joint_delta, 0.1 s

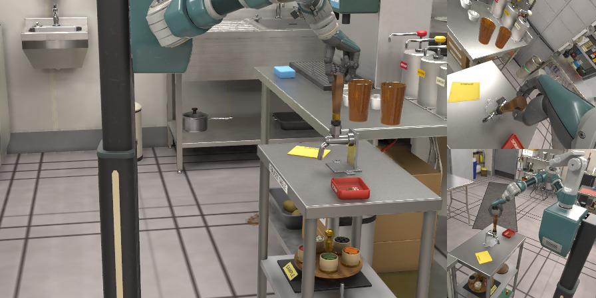R joints 118 38 -117 118 -108 50 -119, 507 -15 262, -1 -1 -100, 88 48 -1, 30, tips 15 24 125, 24 69 126, 7 70 126, -10 40 66, -21 39 59. Torso joints 779. Base. Camera 115 -1923 652, 4 95 -30, 100 -4 1

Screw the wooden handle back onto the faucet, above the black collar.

R503452507509456617719482t501512497i499495498m499492497r500500497l501500497 B500500500
